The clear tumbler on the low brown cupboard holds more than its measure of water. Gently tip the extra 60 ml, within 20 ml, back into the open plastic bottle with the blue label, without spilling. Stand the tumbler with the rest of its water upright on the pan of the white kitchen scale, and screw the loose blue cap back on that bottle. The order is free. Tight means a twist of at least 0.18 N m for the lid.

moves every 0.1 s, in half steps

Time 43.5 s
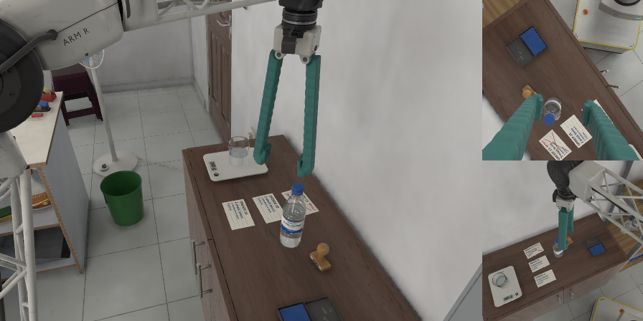C537 R525630415500600500410500543080e425540336

hold
hold
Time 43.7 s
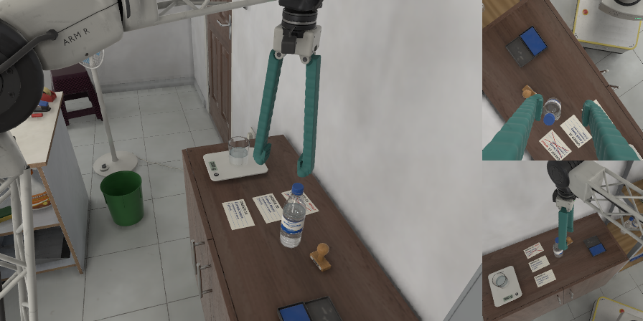C537 R525630415500600500410500543080e425540336

done
